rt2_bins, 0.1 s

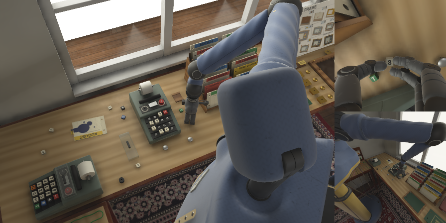R 357 -613 12, 0 0 -100, -36 93 0, 9, tips 0 -20 159, 15 15 160, -15 9 160. Base. Camera 140 209 1357, 21 -50 -84, -90 -44 3

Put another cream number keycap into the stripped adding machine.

0 128 128 128 128 128 128 247 128 130 127 128 126 128 128 129 128 128 128 128
